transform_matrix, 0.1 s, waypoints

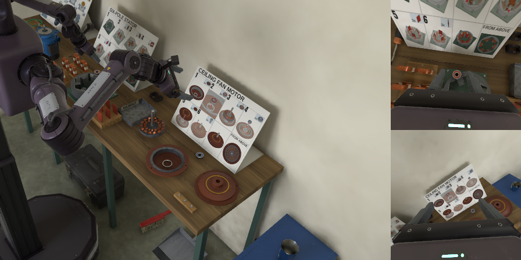R 464 -462 426, 81 -9 -57, -34 -88 -33, 110. L 502 231 157, 50 3 -87, 6 -100 0, 52. Base. Camera -346 -1308 1266, 54 51 -67, 74 -67 9
right matrix: 0.474 -0.337 0.814 0.464 -0.465 -0.880 -0.094 -0.462 0.748 -0.334 -0.574 0.426; gripper: 0.110
left matrix: 0.866 0.064 0.497 0.502 0.057 -0.998 0.030 0.231 0.498 0.003 -0.867 0.157; gripper: 0.052
base: 0.000 0.000 0.000

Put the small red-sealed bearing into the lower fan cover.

right matrix: 0.473 -0.337 0.814 0.464 -0.464 -0.881 -0.095 -0.461 0.749 -0.333 -0.573 0.426
left matrix: 0.826 0.003 0.563 0.506 0.002 -1.000 0.003 0.224 0.563 -0.001 -0.826 0.145
